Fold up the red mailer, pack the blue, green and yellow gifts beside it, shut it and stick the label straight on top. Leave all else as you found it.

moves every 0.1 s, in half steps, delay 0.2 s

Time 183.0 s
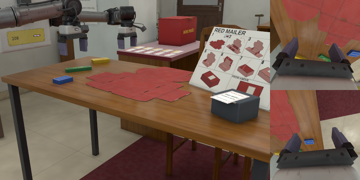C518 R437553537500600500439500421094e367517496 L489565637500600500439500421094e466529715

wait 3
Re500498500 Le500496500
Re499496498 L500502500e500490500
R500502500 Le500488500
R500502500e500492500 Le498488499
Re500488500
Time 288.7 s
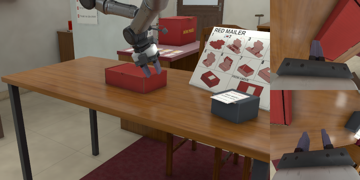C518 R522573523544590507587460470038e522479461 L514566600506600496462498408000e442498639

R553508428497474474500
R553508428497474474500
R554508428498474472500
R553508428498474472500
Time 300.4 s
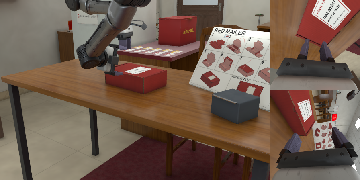C518 R487562539564526573518403519094e500492467 L487558593505600496463498407039e421500645

L497494510500500500537
hold
hold
hold
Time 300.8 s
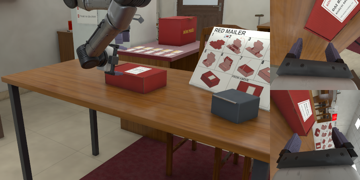C518 R487562539564526573518403519094e500492467 L484553601505600495463498407075e417497651

L500500500
hold
hold
hold
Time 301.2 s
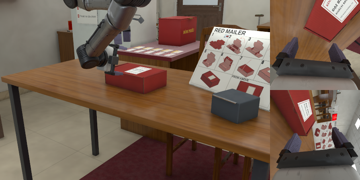C518 R487562539564526573518403519094e500492467 L485553600505600495463498407094e417497651

hold
hold
hold
hold
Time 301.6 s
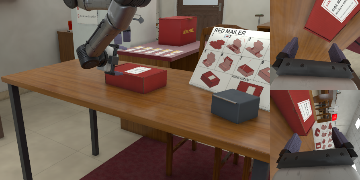C518 R487562539564526573518403519094e500492467 L485553600505600495463498407094e417497651

hold
hold
hold
hold
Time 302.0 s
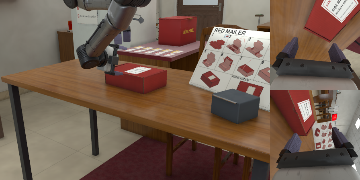C518 R487562539564526573518403519094e500492467 L485553600505600495463498407094e417497651

done
